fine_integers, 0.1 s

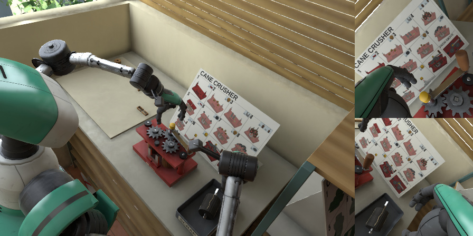R 430 -376 258, -1 0 -100, 98 18 -1, 44, tips 15 17 124, 23 76 126, 6 77 126, -10 40 66, -21 39 59. L 530 -68 212, -1 0 -100, -92 40 1, 70, tips 15 -4 124, 24 -90 126, 7 -89 125, -10 -40 65, -21 -39 59. Base. Camera 9 -489 846, 59 44 -68, 66 -74 9
43025,-37615,25814,-20061,-24110,61,4398,1468,1723,12422,2336,7584,12553,580,7659,12577,-953,4032,6594,-2133,3871,5920,52969,-6842,21209,17196,-26175,-33,7026,1502,-425,12437,2373,-8960,12570,666,-8942,12483,-955,-3981,6516,-2114,-3900,5897,0,0,0

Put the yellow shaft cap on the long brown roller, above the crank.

42978,-37593,25854,-20064,-24114,62,4455,1503,1645,12446,2334,7579,12555,577,7694,12564,-956,4041,6573,-2116,3870,5923,51261,-2995,23575,17905,-25691,-33,7000,1513,-460,12432,2388,-8981,12572,671,-8960,12485,-956,-4027,6547,-2102,-3904,5954,-4,-4,-1
